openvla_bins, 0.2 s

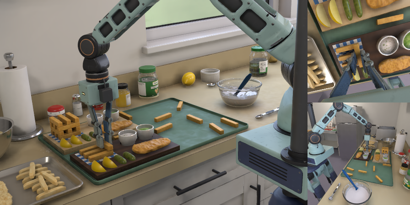R -146 108 1222, 6 94 32, 81 -23 54, 15. Base. Camera 541, -6 -95 -32

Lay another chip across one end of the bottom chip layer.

128 129 128 128 129 128 55 128 128 128
